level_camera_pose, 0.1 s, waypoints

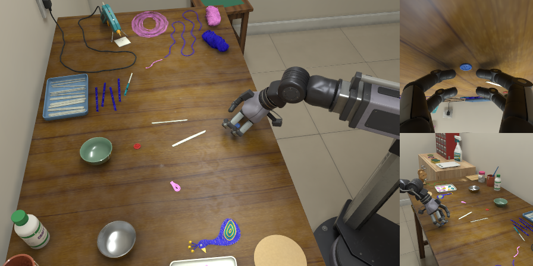R 100 753 684, -57 79 23, -37 0 -93, 33, tips 18 -25 131, 18 24 131, -18 25 131, -18 -25 131. Camera 1521, 1 77 64, 100 -1 0
R525688421443579523463500407033t500500500i500500500m500500500r500500500

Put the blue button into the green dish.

R525689421444580522463500407033t500500499i500501501m500500501r500500501
